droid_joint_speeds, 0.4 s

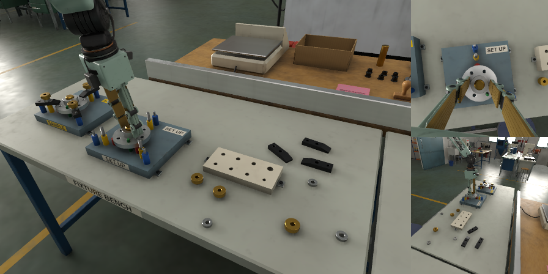R joints -29 46 93 -8 37 50, 807 400 99, 12 -3 -99, -25 -97 0, 62. Torso joints 159. Base. Camera 287 -204 579, 69 43 -58, 50 -86 -5

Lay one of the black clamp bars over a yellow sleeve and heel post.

[0.08, -0.10, -0.03, 0.05, 0.13, -0.35, 0.65, 0.000, 0.000, 0.000, 0.000]
